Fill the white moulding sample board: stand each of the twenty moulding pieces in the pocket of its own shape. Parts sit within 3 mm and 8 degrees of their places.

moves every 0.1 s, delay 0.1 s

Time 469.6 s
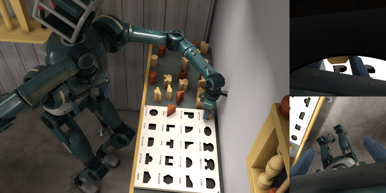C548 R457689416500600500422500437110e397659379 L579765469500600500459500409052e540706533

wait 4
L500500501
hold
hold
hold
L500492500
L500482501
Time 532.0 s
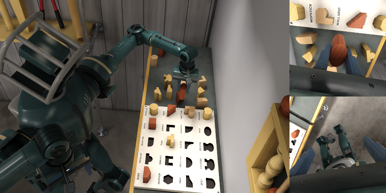C548 R451689341500600500423500437110e391660305 L550743484500600499402500520031e494701536

L533500455500496500500
Re500499500 L533500455500496500500e540498463
L533501456500497499500e536497461
L533506456500497499500e532499459
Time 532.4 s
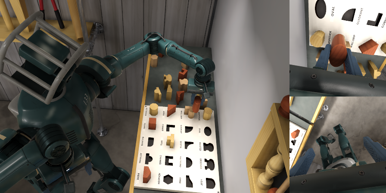C548 R451689341499600500423500437110e391659305 L565743464499600500401499515031e513701521

L530515459500496499500
L523526469500497499500
L515533481500497499500
L507530492
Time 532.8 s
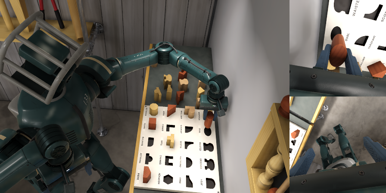C548 R451689341500600500423500437110e391659305 L576751448500600500400500510031e525702504

L502521499
L499510501
hold
hold
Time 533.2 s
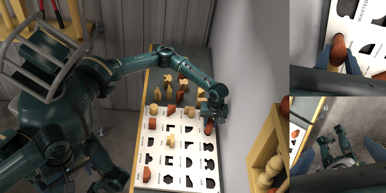C548 R451689341500600500423500437110e391659305 L577759447501600500400501509031e526706502

hold
L500501500
L500503500500499501500
L500505500
L500506500500499500500
L500506501
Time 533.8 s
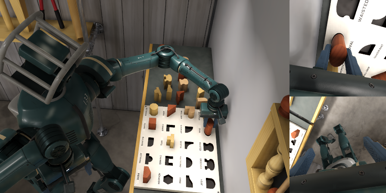C548 R451689341500600500423500437110e391659305 L577760447500600500400500508031e526706502

L500506501
L500505500
L500505500
L500506500
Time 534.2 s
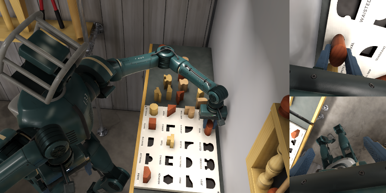C548 R451689341500600500423500437110e391659305 L577762448500600500400500507031e526707502

L500506500
L500505500500500500511
L500504500
hold
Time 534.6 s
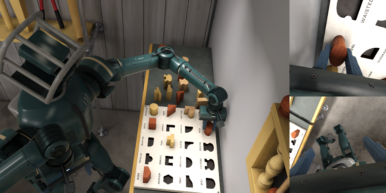C548 R451689341500600500423500437110e391659305 L577765448500600500400500507036e526708502

hold
hold
hold
L500488500
L500476502
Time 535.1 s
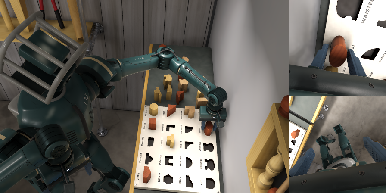C548 R451689341500600500423500437110e391659305 L577765448500600500400500507042e526708502

L498465509500499500500
L494461518500497500500e493485515
L489471533500496500500e485487527
L486487545500497500516
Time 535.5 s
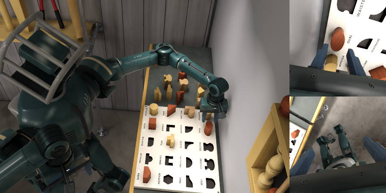C548 R451689341499600500423500437110e391659305 L576752451500600500400500505042e524703506

L484496551500497501500
L484499552500496501500
L483500553500496500500
L483501552500496500500
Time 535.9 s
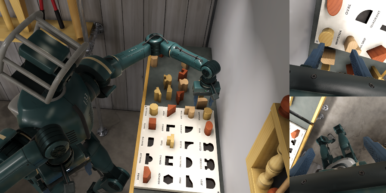C548 R451689341499600500423500437110e391659305 L569748472500600500400500500058e513702521

L483502552500496500500
L484503552500497500500
L484504551500497501500
L484506551500496501500
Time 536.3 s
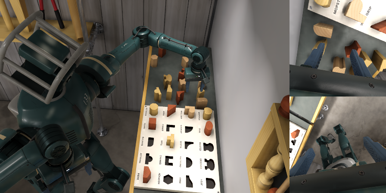C548 R451689341500600500423500437110e391659305 L562749495501600499400501494058e498701534

L485508548500496500500e471500516
L487510541500497500500
L491512528501498500500
L495512516501499500500
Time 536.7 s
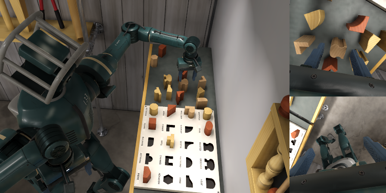C548 R451689341500600500423500437110e391659305 L556753515500600499401500489058e485700540

L498508506
L499503502500499500500
hold
hold
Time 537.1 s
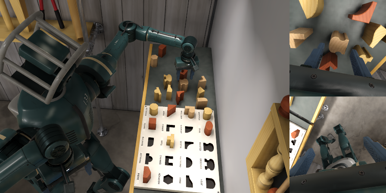C548 R451689341500600500423500437110e391659305 L555756519500600499401500488058e483700541

L500508500
L500516500
L500522500
L500522499
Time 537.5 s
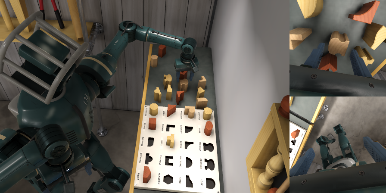C548 R451689341500600500423500437110e391659305 L554760519500600499401500487058e483700541

L500518500
L500511500
L500505500
hold
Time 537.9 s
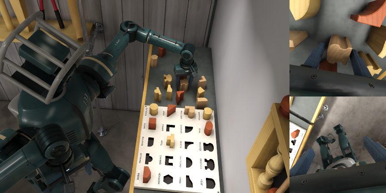C548 R451689341500600500423500437110e391659305 L555767519500600499401500487058e484700541

hold
L500500500500500500472
hold
hold
hold
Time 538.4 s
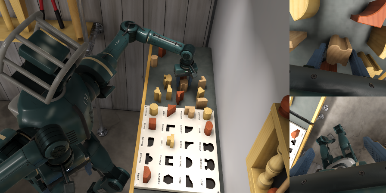C548 R451689341500600500423500437110e391659305 L555767519500600499401500487047e484700541

hold
hold
L500497500
L500486499500501500500
L501473497
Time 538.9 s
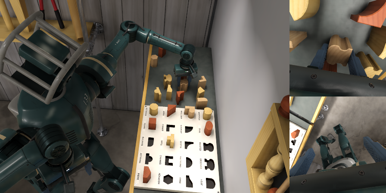C548 R451689341500600500423500437110e391659305 L555767519500600499401500487043e484700541

L503460490500502500500
L505454480500502500500
L508459467500503500500
L510469456500503500500
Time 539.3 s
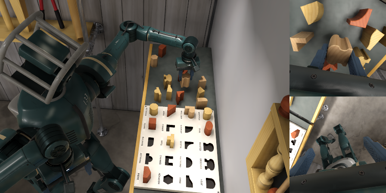C548 R451689341500600500423500437110e391659305 L556752515500600499401500490043e485700541

L512479449500503500500
L512487446500503500500
L512493445500503500500
L512496445500503500500
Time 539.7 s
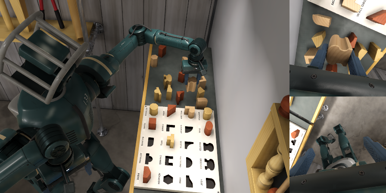C548 R451689341500600500423500437110e391659305 L560741494500600500400500495043e498701534

Re499500500 L513499444500503500500e535499471
L513500445500503500500
L513499445499503500500
L512501444499503500500
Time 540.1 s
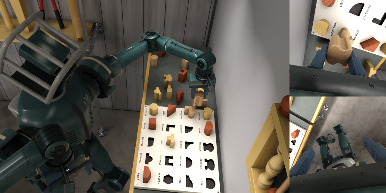C548 R451689341500600500423500437110e391659305 L565740470500600500400500499043e513701521

L512501445500503500500
L513502445500503500500
L513508445500503500500
L511516449500503499500
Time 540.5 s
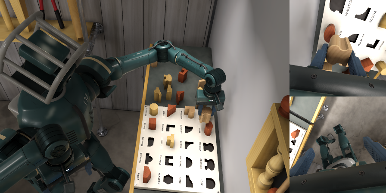C548 R451689341500600500423500437110e391659305 L571741446499600500400499504043e525701504

L509528458499502499500
L507536470499502499500e507511477
L504534484500502500500e503509487
L501526494500502500500
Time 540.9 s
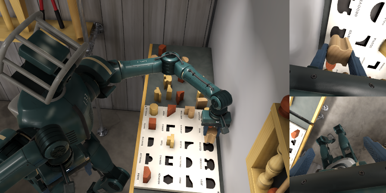C548 R451689341500600500423500437110e391659305 L575751428500600500400500507043e531705488

L500514499
hold
hold
hold
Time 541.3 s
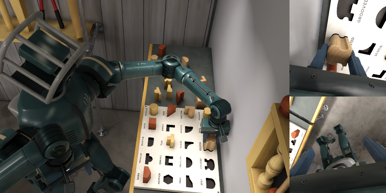C548 R451689341500600500423500437110e391659305 L575759426500600500400500509043e531707487

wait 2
L500502501
L500504501
L500506501
L500506500
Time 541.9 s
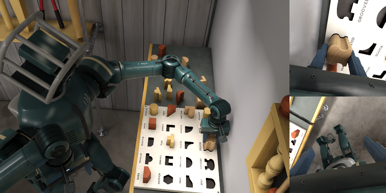C548 R451689341500600500423500437110e391659305 L575760426500600500400500509043e531707487

L500506500
L499505500
L499505500
L500505500
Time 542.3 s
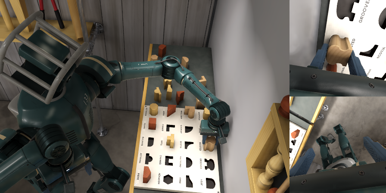C548 R451689341500600500423500437110e391659305 L575762426500600500400500509043e531708487

L500506500
L500506500
L500505500500500500511
hold
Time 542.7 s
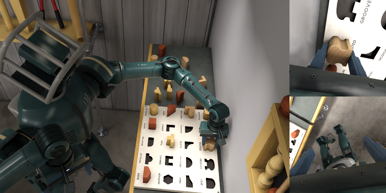C548 R451689341500600500423500437110e391659305 L575765426500600500400500509043e531709487

hold
hold
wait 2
L500485500
L500470503
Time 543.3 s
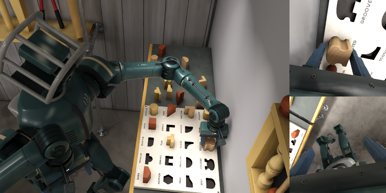C548 R451689341500600500423500437110e391659305 L575765426500600500400500509054e531710487

L501466515500498500500
L501472529500496500500
L502483543500495500500
L502494553500495500497e486494537
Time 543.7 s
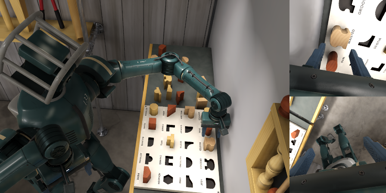C548 R451689341500600500423500437110e391659305 L575753433500600500400500506054e530705492

L502500557500494500500
L502500557500494500500
L502500557500494500500
L502501556500494500500
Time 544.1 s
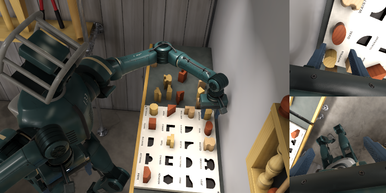C548 R451689341500600500423500437110e391659305 L576751456500600499400500498051e522704509

L502501557500494501500
L502500557500494501500
L502500558501493500500
L502501557501494500500
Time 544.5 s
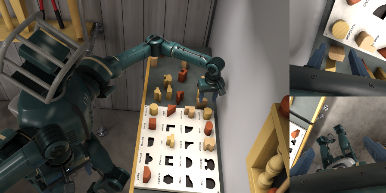C548 R451689341500600500423500437110e391659305 L577751481500600499401500489051e514703520

L502502556500494500500
L502503556500494500500
L502505554501494500500
L502506548501495500500
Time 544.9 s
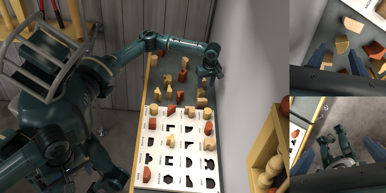C548 R451689341500600500423500437110e391659305 L578752505500600499402499479051e507703527

L502507536500496499500
L501508523500497499500
L500506511
L500502503
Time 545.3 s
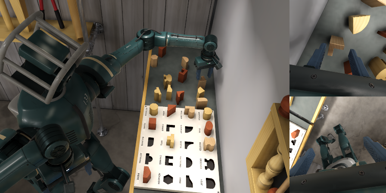C548 R451689341500600500423500437110e391659305 L579755522500600499404500473051e504703529

hold
hold
L500508500
L500516500
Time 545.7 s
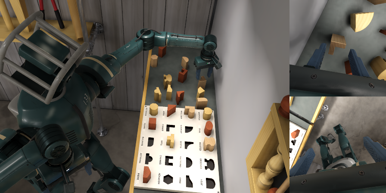C548 R451689341500600500423500437110e391659305 L579756522501600499404500473051e504703530

L500522500
L500523500
L500518499
L500511500
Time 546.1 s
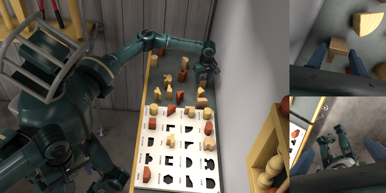C548 R451689341500600500423500437110e391659305 L579765522500600499404500473051e504704529

L500505500
hold
hold
L500500500500500500473
hold
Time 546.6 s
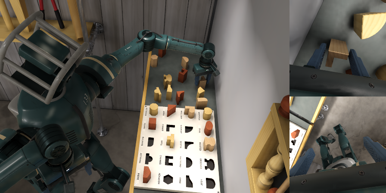C548 R451689341500600500423500437110e391659305 L579767522500600499404500473051e504704529

hold
hold
hold
hold
L500498500
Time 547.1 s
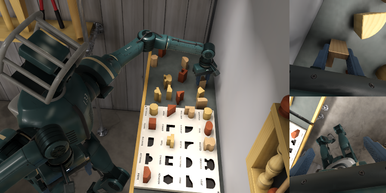C548 R451689341500600500423500437110e391659305 L579767522500600499404500473037e504704529

L500490500500498500500
L500480499500495500500
L499475499500489500500
L499474498500483500500
